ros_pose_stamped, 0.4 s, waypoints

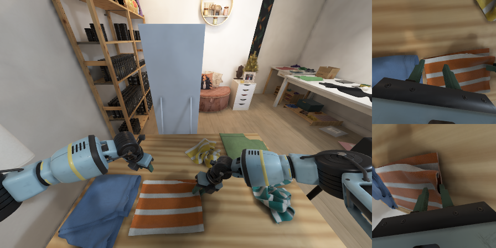R 454 -77 312, 0 46 -89, -1 -89 -46, 28. L 530 166 410, 23 -12 -97, -39 -92 2, 46. Base. Head -3 34. Camera 150 -5 919, 82 -4 -57, -5 -100 0
right_pose: {position: {x: 0.4535, y: -0.0767, z: 0.3121}, orientation: {x: -0.971, y: 0.004, z: 0.000, w: 0.238}}
right_gripper: {position: 0.0279}
left_pose: {position: {x: 0.5302, y: 0.1664, z: 0.4099}, orientation: {x: 0.972, y: -0.198, z: 0.126, w: 0.034}}
left_gripper: {position: 0.0458}
base: {forward: 0.0000, left: 0.0000, turn_left: 0.000}
head: {pan: -0.051, tilt: 0.602}

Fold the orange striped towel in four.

right_pose: {position: {x: 0.4522, y: -0.1017, z: 0.3271}, orientation: {x: -0.991, y: 0.005, z: 0.002, w: 0.134}}
left_pose: {position: {x: 0.5309, y: 0.1658, z: 0.4099}, orientation: {x: 0.972, y: -0.198, z: 0.126, w: 0.034}}
left_gripper: {position: 0.0449}
base: {forward: 0.0004, left: 0.0001, turn_left: 0.000}
